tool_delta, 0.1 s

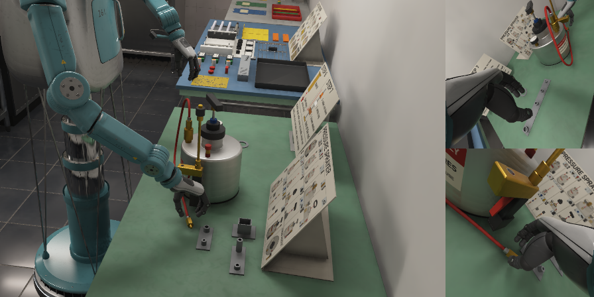R -45 827 1109, 0 100 0, 97 0 25, 33, tips 15 23 124, 24 72 125, 6 71 125. L -104 609 1689, 0 100 0, -81 0 58, 39, tips 15 -20 124, 23 -74 126, 6 -74 125. Base. Camera 868, 3 48 88, 100 -6 0

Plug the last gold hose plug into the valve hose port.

R500500520500500500501t500500500m500500500 L500500500500500500501t500500500i500500500 B500500500
